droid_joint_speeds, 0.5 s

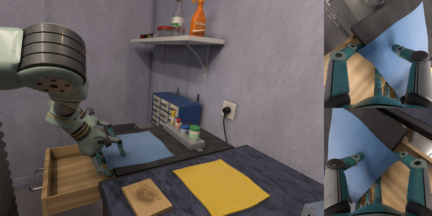R joints 97 17 -128 113 -161 76 95, 546 -78 145, 59 0 -81, -81 -1 -59, 75, tips 0 -44 146, 39 23 147, -40 23 147. L joints 96 17 -128 112 -161 78 94, 548 79 146, 59 2 -80, 80 -1 59, 74, tips 0 44 147, 39 -23 147, -39 -23 147. Torso joints 257. Base. Camera 405 -667 529, 46 84 -28, 88 -47 7

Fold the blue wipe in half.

[0.02, 0.00, 0.01, 0.03, 0.01, 0.02, 0.00, 0.60, 0.000, 0.015, 0.000, -0.012, -0.007, 0.000, 0.013, -0.007, 0.000, 0.02, 0.01, 0.01, 0.04, 0.01, 0.02, 0.00, 0.61, 0.000, -0.015, 0.000, -0.013, 0.007, 0.000, 0.014, 0.008, 0.000, 0.000, 0.000, 0.000, 0.000]
